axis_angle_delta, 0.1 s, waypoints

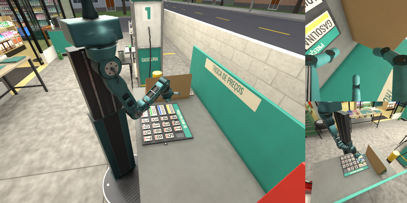R 35 499 176, -20 82 -53, 6 55 83, 84, tips 0 -50 152, 43 25 153, -43 25 153. Base. Camera 674 -216 819, -63 50 -60, 63 77 -2

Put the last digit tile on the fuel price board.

position: -1.9 1.3 2.5; rotation: -0.13 0.62 -0.77 22.0; gripper: 8.4; thumb: 0.0 0.0 0.1; index: 0.0 0.0 0.0; middle: 0.0 0.0 0.0
base: 0.0 0.0 -0.1
